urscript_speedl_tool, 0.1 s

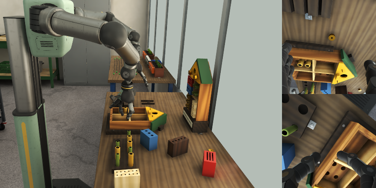R -64 532 1169, -5 100 6, -66 -8 75, 29, tips 0 -24 145, 23 100 131, 0 22 147, -23 102 130. L -17 477 1531, 4 95 -30, 99 0 15, 126, tips 0 75 145, 23 -74 147, 0 -74 147, -23 -74 147. Base. Camera 659, 1 33 94, 100 -4 0

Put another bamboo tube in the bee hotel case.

speedl(in_tool([0.113, -0.204, -0.021, 0.00, -0.02, 0.12]), a=5) # right
rq_move(196) # right
set_thumb([0.000, 0.000, 0.000]) # right
set_index([0.000, 0.000, 0.000]) # right
set_middle([0.000, 0.000, 0.000]) # right
set_ring([0.000, 0.000, 0.000]) # right
speedl(in_tool([-0.005, 0.000, 0.001, 0.00, 0.00, 0.00]), a=5) # left
rq_move(0) # left
set_thumb([0.000, 0.000, 0.000]) # left
set_index([0.000, 0.000, 0.000]) # left
set_middle([0.000, 0.000, 0.000]) # left
set_ring([0.000, 0.000, 0.000]) # left
set_base([0.000, 0.000, 0.00])
